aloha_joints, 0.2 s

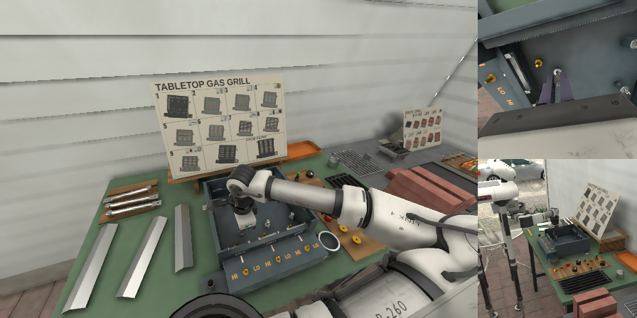R joints 97 104 -87 142 -79 81 -45, 513 -124 932, 0 0 -100, 100 -1 0, 10. Torso joints 637. Base. Head -19 38. Camera 252 -27 1441, 75 -25 -62, -32 -95 0
[1.687, 1.814, -1.519, 2.477, -1.383, 1.409, -0.779, 0.09, 0.637, 0.000, 0.000, 0.000, -0.325, 0.664]

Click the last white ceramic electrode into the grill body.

[1.682, 1.804, -1.551, 2.481, -1.414, 1.397, -0.772, 0.00, 0.637, 0.000, 0.000, 0.000, -0.325, 0.664]
